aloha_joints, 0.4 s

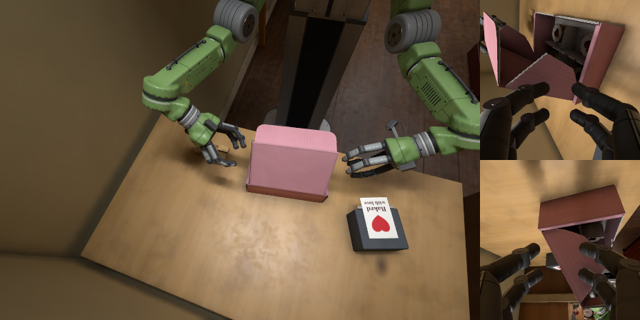R joints 17 -2 56 42 90 -127 -138, 544 -157 961, 9 70 -70, -99 13 0, 46, tips 18 -31 147, 18 31 147, -18 31 147, -18 -30 147. L joints 26 -26 63 57 94 -117 -49, 488 168 956, 31 -76 -58, -22 53 -82, 26, tips 19 21 147, 18 -20 147, -18 -21 147, -18 21 146. Torso joints 793. Base. Camera 821 -8 1561, -39 -19 -90, -31 95 -6
[0.455, -0.451, 1.104, 0.989, 1.646, -2.043, -0.864, 0.20, 0.019, 0.021, 0.147, 0.018, -0.020, 0.147, -0.018, -0.021, 0.147, -0.018, 0.021, 0.146, 0.301, -0.028, 0.973, 0.738, 1.578, -2.211, -2.404, 0.37, 0.018, -0.031, 0.147, 0.018, 0.031, 0.147, -0.018, 0.031, 0.147, -0.018, -0.030, 0.147, 0.793, 0.000, 0.000, 0.000]

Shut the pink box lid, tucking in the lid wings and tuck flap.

[0.415, -0.493, 1.112, 1.031, 1.623, -2.002, -0.856, 0.21, 0.019, 0.020, 0.147, 0.018, -0.020, 0.147, -0.018, -0.021, 0.147, -0.018, 0.021, 0.146, 0.277, -0.078, 0.997, 0.775, 1.570, -2.196, -2.387, 0.36, 0.018, -0.031, 0.147, 0.018, 0.031, 0.146, -0.018, 0.031, 0.147, -0.018, -0.031, 0.147, 0.793, 0.000, 0.000, 0.000]
